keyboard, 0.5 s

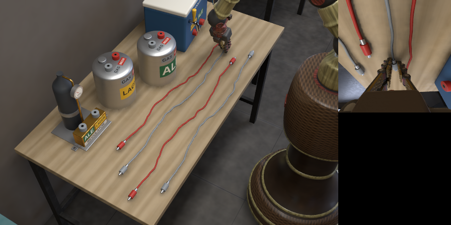R 255 1430 1612, 23 91 35, -84 0 54, 17. Base. Camera 1460, -1 77 64, 100 1 0

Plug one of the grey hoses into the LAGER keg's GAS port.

> r46 s6 i1 j1 x17
